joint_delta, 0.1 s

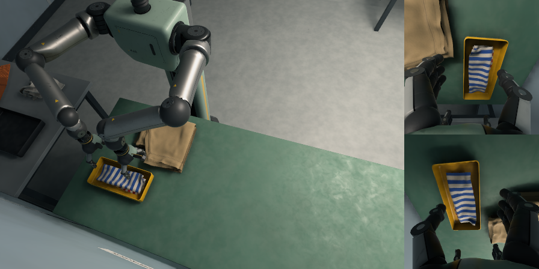R joints 98 20 -111 91 -70 4 -24, 557 -93 174, 4 0 -100, -99 -9 -4, 103, tips 0 -61 145, 23 60 147, 0 60 147, -23 60 147. L joints 99 20 -113 95 -70 4 -10, 539 85 174, 4 1 -100, 100 9 4, 103, tips 0 61 146, 23 -60 147, 0 -60 147, -23 -60 147. Torso joints 823. Base. Camera 762 663 1280, -39 -28 -88, -42 90 -10

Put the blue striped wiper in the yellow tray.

R535500482533509526528519t500490500i500511499m500511499r500511499 L523514499534494515517521t500513499i500489499m500490500r500489499 T498
